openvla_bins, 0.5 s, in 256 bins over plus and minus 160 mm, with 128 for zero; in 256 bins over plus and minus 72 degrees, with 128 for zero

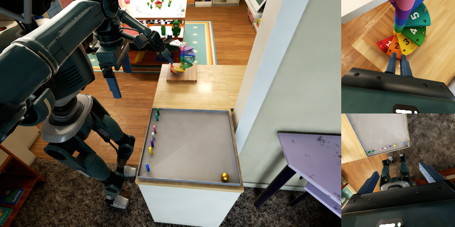R -142 -98 549, 4 68 74, -10 74 -67, 110. L 2 -346 1218, 47 43 77, 42 66 -63, 12. Base. Camera 801, -4 -68 -74

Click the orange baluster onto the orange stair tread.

128 128 128 128 128 128 255 135 130 136 128 127 129 0 128 128 128
